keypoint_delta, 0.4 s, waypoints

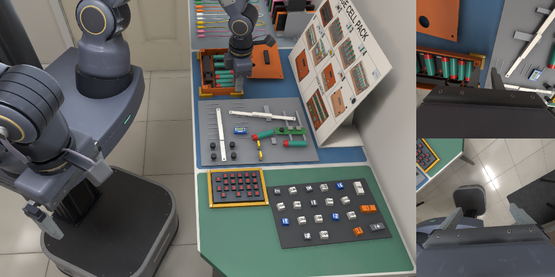R -209 500 276, 0 100 0, -40 0 -92, 110. L 97 717 807, 0 100 0, 16 0 -99, 25. Base. Camera 777, 1 77 63, 100 -1 0

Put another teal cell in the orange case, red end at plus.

R500500500 L556502356507499501491499498 B500500500
